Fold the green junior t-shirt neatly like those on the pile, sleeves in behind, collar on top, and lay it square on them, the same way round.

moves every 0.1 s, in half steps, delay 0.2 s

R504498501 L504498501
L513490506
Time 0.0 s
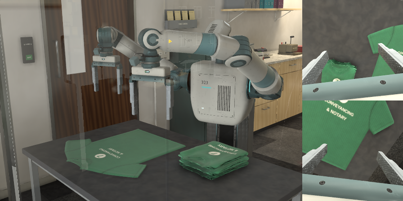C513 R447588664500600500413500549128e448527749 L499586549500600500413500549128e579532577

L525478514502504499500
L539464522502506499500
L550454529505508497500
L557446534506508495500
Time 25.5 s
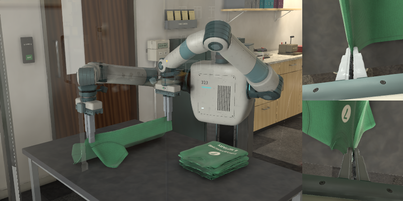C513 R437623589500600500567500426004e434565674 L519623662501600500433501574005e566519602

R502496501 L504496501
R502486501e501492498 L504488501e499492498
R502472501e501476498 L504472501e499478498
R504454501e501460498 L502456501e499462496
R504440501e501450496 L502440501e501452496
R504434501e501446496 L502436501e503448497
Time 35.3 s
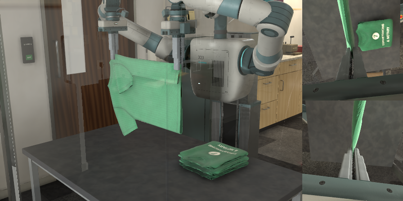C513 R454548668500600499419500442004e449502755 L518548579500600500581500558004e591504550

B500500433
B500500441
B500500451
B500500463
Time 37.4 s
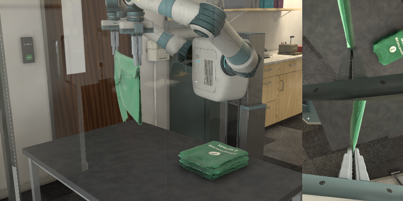C513 R452548712500600499405500470004e470502793 L486548608500600500595500530004e550504557

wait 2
R509498505499508502500 L482496499499508502500
R513498512499514504500 L459496498497514503500
R518498518498520506500 L442496497496520505500
R518500518498522506500 L437498500498522508500
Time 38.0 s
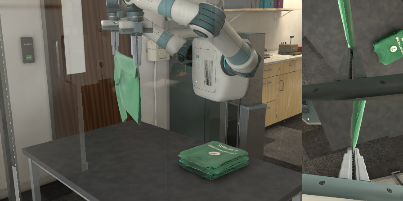C513 R453548713499600499404499473004e471502794 L483548608499600500596501527004e548504558

R518500516501522504500 L435498501498522508500
R521500515501522504500 L437500502500522508500
R521498515500522506500 L437502502500522508500e462508528
R518500516498522506500 L438502504500522508500e464506529
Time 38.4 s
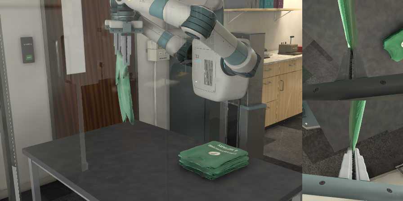C513 R456548716495600499401495486004e473502797 L471548608496600499599504515004e541506562

R518500516500522506500 L439500509498522508500
R517500513500520506500 L438500513498522508500
R517500511500520506500 L438500513500522508500
R517500511500520506500 L438502513500522508500
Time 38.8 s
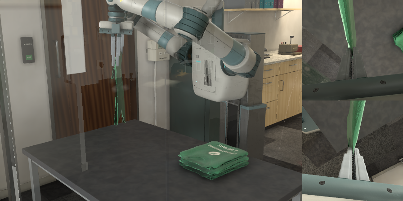C513 R458549719491600500400491498004e475502800 L460548610492600500600508502004e535506568

R517500511500522508500 L437502515502520509500
R516500511502522509500e512488508 L439502517501520511500
R516502511502520509500 L440500520501520511500
R518502510502520507500 L442502520501520511500
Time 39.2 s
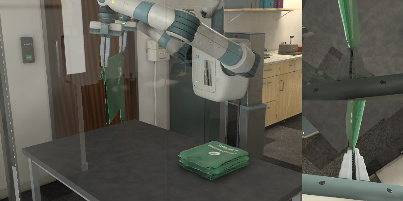C513 R461549721487599501401487511004e477501802 L449549612488599501599512489004e528509573

R519502508502520507500 L444504521502520509500
R519504506502520507500 L443504523502520509500
R519504506502520509500 L445504523502520509500
R522506504502520509500 L449506524501520511500
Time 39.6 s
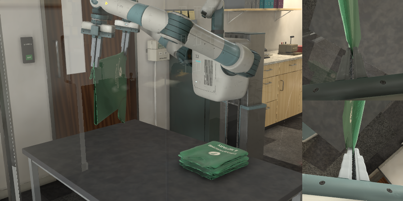C513 R463550722483598504404482522004e479499803 L438550616484599504596517478004e523511579

R524506503502520509500 L451506525503520511500e476510532
R525506501504520507500 L453506524503520511500
R523508499504520507500 L456508522503520509500
R522508496504520507500 L457510525503520509500
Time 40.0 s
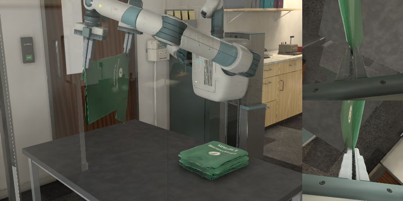C513 R466551723479597508408477533004e480497802 L429551621479597508592522467004e518512585

R523510494502520507500 L458512523503518509500
R523512492502518507500 L460512523503518509500
R523514492504518507500 L462512522503518509500
R522514490504518507500 L462514522504518507500
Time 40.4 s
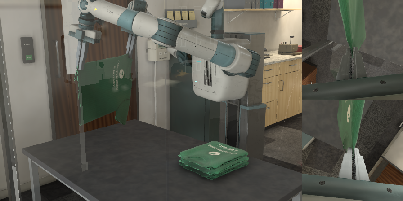C513 R469553722475596512414473543004e480493799 L421553625476596512586527457004e514515590

R523518486505518506500 L466518517502516507500
R525522480503516505500e497468453 L469524514502516507500
R529532473503516505500e494466444 L476532510504516507500
R534538469505516506500 L482538505504518507500
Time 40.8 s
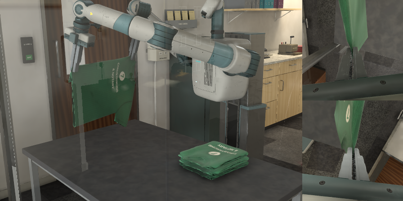C513 R473557720473595517420468551004e480488792 L414557628474595517580531449004e511519595

R541546462505516506500 L490546499504518507500
R542550458503516505500 L493550496504516507500
R544554457503516505500 L498554491505514506500
R545556455503516503500 L503556490505514506500
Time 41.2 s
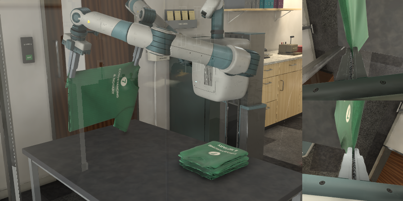C513 R479565714472593522427464557004e478481779 L411564629472593522573536442004e510525593

R547556455503514503500 L507556490503514503500e504538474
R545554455501512502500 L510554486503514503500
R545552455501512502500 L511552484503512503500
R542550456499510502500 L513550485503512503500
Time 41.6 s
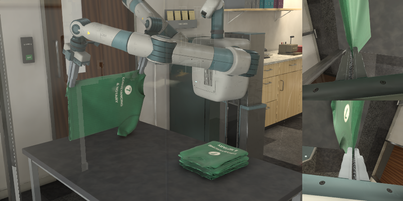C513 R486575707471592527433461563004e476477760 L411574627472592526568538437005e511531587

R542550456500510500500 L515548484501510502500
R542548456500510500500 L518548480501510502500
R542548456e500506394 L523548478
R542548456500506500500e506508395 L529548471502506501500
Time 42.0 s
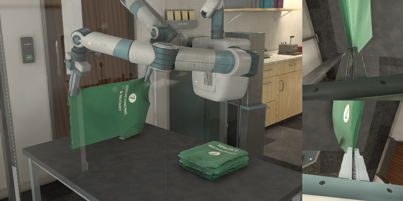C513 R492583699472592529437460566004e475476741 L413583624472592529563540433005e513538581

R542548458e507514400 L533546466
R542548458e504522403 L537546461
R541548460e505526406 L539546460
R539548460e505530407 L539548460
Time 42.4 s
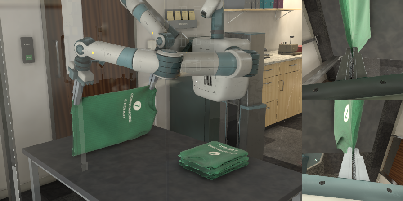C513 R499592692473591531439459568004e476478723 L418592619472591530561541432005e517544573

R541548460e508532411 L541548460
R539548460e510536411 L541550460
R539550460e511540414 L542548458
R539550460 L540548458
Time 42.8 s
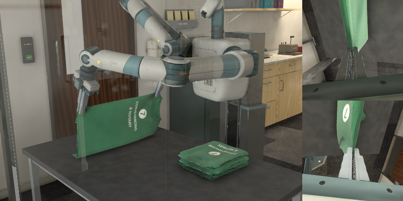C513 R506601685473591530439459568004e478482707 L425601611473591530561541432005e524549565

R539550460 L539548460e534524464
R539550460e522542419 L539548461
R541550460e522542421 L539548461
R539548461e523540423 L539548460
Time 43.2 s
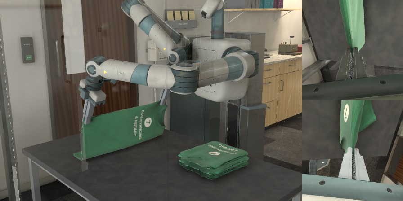C513 R512610677473591530439459568004e481489692 L431609604473591530561541432005e531554558

R539550461e521546429 L539550461
R539548461e519548435 L539548461
R538546463e507564442 L536546463
R536546463e496576449 L536544463
